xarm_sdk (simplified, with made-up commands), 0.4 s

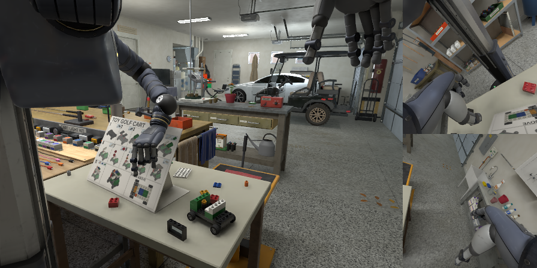R 442 -316 484, 0 0 -100, 100 0 0, 96, tips 15 -12 123, 21 106 124, 4 106 125, -13 107 122, -28 104 102. L 199 102 168, -4 -10 -99, 75 66 -9, 49, tips 15 -3 124, 15 -91 125, 7 -43 74, -10 -40 66, -22 -39 60. Base. Camera 83 -595 458, 39 89 -25, 92 -40 1
right.set_servo_cartesian([442.4, -315.5, 484.2, -179.9, -0.1, 90.0])
right.set_gripper_position(850)
right.move_thumb(14.9, -12.0, 123.1)
right.move_index(21.1, 105.6, 124.2)
right.move_middle(3.9, 106.3, 125.3)
right.move_ring(-12.6, 106.7, 121.6)
right.move_little(-28.2, 104.4, 102.2)
left.set_servo_cartesian([198.8, 102.2, 168.5, -174.7, 2.9, 131.7])
left.set_gripper_position(430)
left.move_thumb(14.6, -3.4, 124.4)
left.move_index(14.9, -90.8, 125.2)
left.move_middle(6.6, -43.1, 74.4)
left.move_ring(-9.8, -40.4, 65.7)
left.move_little(-21.7, -39.4, 59.6)
base.move(0.0, 0.0, 0.0)

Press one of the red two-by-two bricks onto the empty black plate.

right.set_servo_cartesian([442.2, -315.6, 484.4, -180.0, 0.0, 90.0])
left.set_servo_cartesian([133.9, 174.1, 104.9, -174.5, 0.7, 152.6])
left.set_gripper_position(429)
left.move_thumb(14.6, -3.0, 124.4)
left.move_index(15.0, -90.8, 125.2)
left.move_middle(6.6, -43.1, 74.5)
left.move_ring(-9.8, -40.3, 65.0)
left.move_little(-21.2, -39.3, 59.0)
base.move(-0.1, 0.0, 0.0)
